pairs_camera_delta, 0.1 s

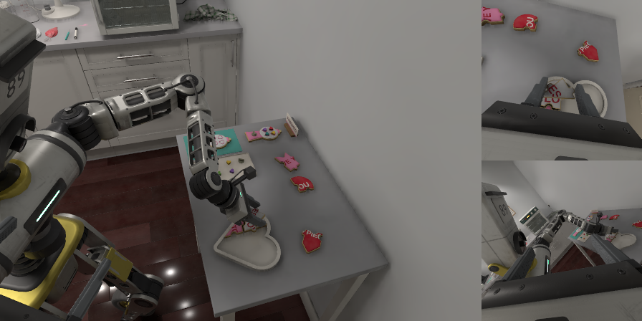R -224 108 374, 17 -55 82, 88 46 13, 110. L 48 148 862, 62 45 64, 20 70 -68, 53. Base. Camera 790, 3 -70 -71

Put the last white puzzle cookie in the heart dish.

R: position x=+0 y=+0 z=+0 | L: position x=-10 y=+22 z=-19 rotation rx=+0.4 ry=-10.6 rz=-10.7 grip=-3 | base forward=+0 left=+0 turn_left=+0.0
